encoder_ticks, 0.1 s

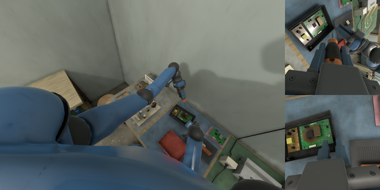R joints 3 -21 125 -12 -67 24, 432 -277 884, 58 -22 -78, -42 -90 -7, 17. L joints -22 54 42 45 -106 -29, 567 -145 1025, -45 -55 -70, -69 -29 67, 33. Torso joints 708. Base. Camera 98 21 1622, 54 17 -83, 30 -95 0
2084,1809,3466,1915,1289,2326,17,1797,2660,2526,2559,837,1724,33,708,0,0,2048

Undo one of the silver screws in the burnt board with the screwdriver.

2078,1787,3453,1877,1350,2304,17,1755,2667,2553,2458,836,1507,23,708,0,0,2048
